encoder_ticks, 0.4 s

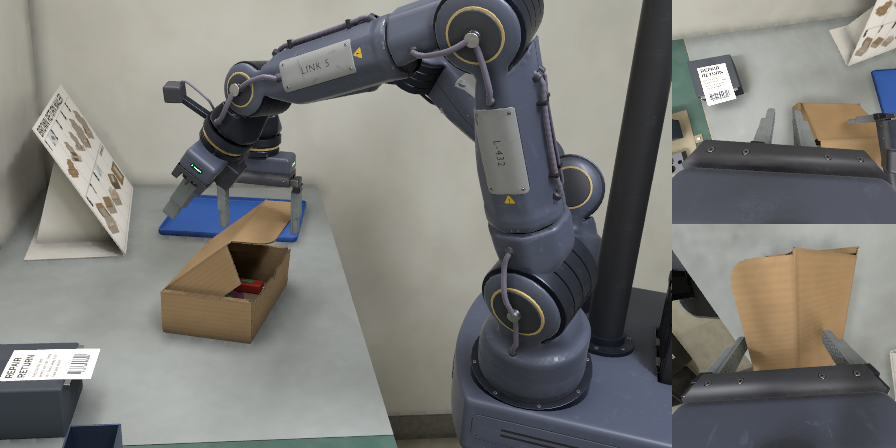R joints -5 57 44 68 -52 85 -48, 536 3 166, 0 0 -100, 99 17 0, 110. L joints -18 15 -12 100 -24 32 23, 562 210 262, 60 -7 -80, 6 -99 14, 26. Torso joints 485. Base. Camera 11 1098 632, 31 -88 -36, -94 -35 4
1990,2694,2551,2824,1460,3012,1504,110,1847,2213,1906,3181,1773,2415,2306,26,485,0,0,2048

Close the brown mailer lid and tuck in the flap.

1994,2724,2551,2803,1424,2988,1498,110,1847,2214,1906,3182,1773,2414,2306,25,486,0,0,2048
